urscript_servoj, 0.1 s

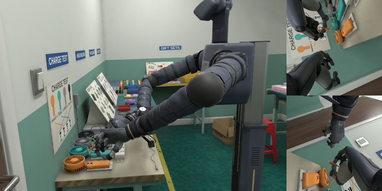R joints 70 7 -107 85 -27 -41 77, 574 180 120, 72 25 -65, 23 80 56, 0, tips 18 36 105, 19 55 107, 7 46 62, -10 43 55, -22 42 50. L joints 84 61 -120 115 -9 -56 41, 577 331 126, 60 62 -51, -72 70 1, 11, tips 18 -28 106, 18 -65 108, 7 -44 74, -10 -40 66, -21 -39 60. Torso joints 710. Base. Camera 397 1113 521, 1 -98 -21, -100 -1 -3
servoj([1.2176, 0.1210, -1.8742, 1.4914, -0.4722, -0.7169, 1.3505]) # right
rq_move(255) # right
set_thumb([0.018, 0.036, 0.105]) # right
set_index([0.019, 0.055, 0.107]) # right
set_middle([0.007, 0.046, 0.062]) # right
set_ring([-0.010, 0.043, 0.055]) # right
set_little([-0.022, 0.042, 0.050]) # right
servoj([1.4688, 1.0731, -2.0995, 2.0049, -0.1510, -0.9852, 0.7148]) # left
rq_move(225) # left
set_thumb([0.018, -0.028, 0.106]) # left
set_index([0.018, -0.065, 0.108]) # left
set_middle([0.007, -0.044, 0.074]) # left
set_ring([-0.010, -0.040, 0.066]) # left
set_little([-0.021, -0.039, 0.060]) # left
set_torso([0.710])
set_base([0.000, 0.000, 0.0000])

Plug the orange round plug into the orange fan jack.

servoj([1.3038, 0.0855, -1.9538, 1.4173, -0.4251, -0.6413, 1.2193]) # right
set_thumb([0.019, 0.045, 0.100]) # right
set_index([0.021, 0.045, 0.101]) # right
set_middle([0.007, 0.046, 0.063]) # right
set_ring([-0.010, 0.044, 0.056]) # right
servoj([1.4493, 1.0189, -2.0828, 1.9459, -0.1474, -0.9877, 0.7246]) # left
rq_move(226) # left
set_thumb([0.017, -0.028, 0.106]) # left
set_middle([0.007, -0.044, 0.075]) # left
set_little([-0.021, -0.039, 0.059]) # left
set_base([0.000, 0.000, -0.0001])
